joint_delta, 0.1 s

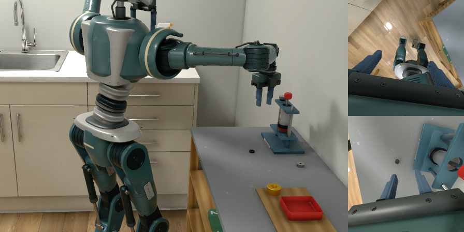R joints 106 70 -112 99 -86 82 136, 446 -392 1026, 0 -1 -100, 95 -30 1, 42. L joints 131 41 -82 122 -45 100 -92, 259 126 1270, 0 0 -100, 0 -100 0, 110. Torso joints 471. Base. Camera -1093 -1340 1626, 68 64 -36, 69 -72 4

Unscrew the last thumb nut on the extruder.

R527431516400541543609500 L500500500499500501499500 B500500500
